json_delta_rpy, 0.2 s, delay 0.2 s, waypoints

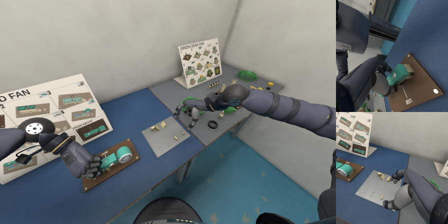R 441 -81 122, -24 40 -89, 84 54 2, 62, tips 15 8 124, 24 85 125, 6 85 125, -10 40 66, -21 39 59. L 295 253 49, 27 -37 -89, 84 54 3, 20, tips 12 -22 124, 14 -69 125, 7 -45 62, -10 -43 56, -22 -42 51. Base. Camera 131 -3 503, 70 -3 -72, -4 -100 0

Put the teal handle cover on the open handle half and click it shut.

{"right": {"position": {"x": 0.2, "y": 0.0, "z": 0.3}, "rotation": {"roll": 0.0, "pitch": 0.7, "yaw": -0.3}, "thumb": {"thumb_x": -0.8, "thumb_y": 0.2, "thumb_z": 0.0}, "index": {"index_x": 0.0, "index_y": 0.2, "index_z": 0.0}, "middle": {"middle_x": 0.0, "middle_y": 0.2, "middle_z": 0.0}, "ring": {"ring_x": -0.1, "ring_y": 0.8, "ring_z": -0.8}, "little": {"little_x": -0.6, "little_y": 0.2, "little_z": 0.4}}, "left": {"position": {"x": 0.3, "y": -0.2, "z": -0.8}, "rotation": {"roll": 0.3, "pitch": 0.3, "yaw": -0.2}, "grip": 0.36, "thumb": {"thumb_x": 1.5, "thumb_y": 9.8, "thumb_z": 0.0}, "index": {"index_x": 0.0, "index_y": -10.4, "index_z": 0.0}, "middle": {"middle_x": 0.0, "middle_y": 0.7, "middle_z": 6.4}, "ring": {"ring_x": 0.0, "ring_y": 2.2, "ring_z": 5.8}, "little": {"little_x": 0.5, "little_y": 1.6, "little_z": 4.6}}, "base": {"forward": 0.0, "left": 0.0, "turn_left": -0.1}}
